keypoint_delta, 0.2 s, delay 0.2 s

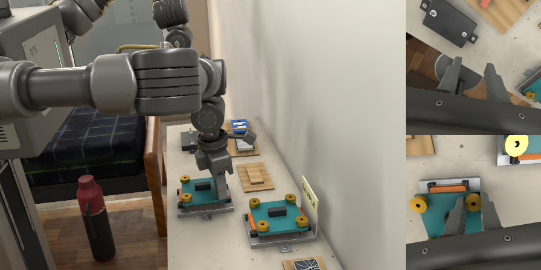R 1 532 774, 7 100 1, 25 0 -97, 23. L -83 439 1079, 0 100 0, 45 0 -90, 36. Camera 592, -4 44 90, 100 8 0

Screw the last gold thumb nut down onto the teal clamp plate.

R500499500493501514505501486 L500500500
